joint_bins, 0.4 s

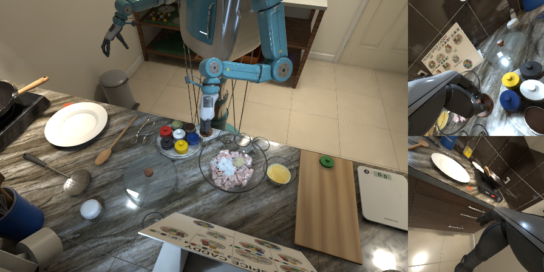R joints -13 41 6 109 35 -58 9, 382 -405 103, 0 0 -100, 100 0 0, 96, tips 15 -12 123, 21 106 124, 4 106 125. L joints -5 27 -10 123 -9 -95 66, 360 352 123, 0 1 -100, -64 -77 0, 7, tips 15 -35 125, 24 -55 125, 7 -58 126. Torso joints 496. Base. Camera 724 812 796, -38 -50 -78, -79 62 -1

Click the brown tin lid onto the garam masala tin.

128 128 128 128 128 128 128 255 128 128 128 128 128 128 128 128 128 141 106 87 118 102 128 131 0 129 125 127 127 129 127 128 129 127 128 128 128 128
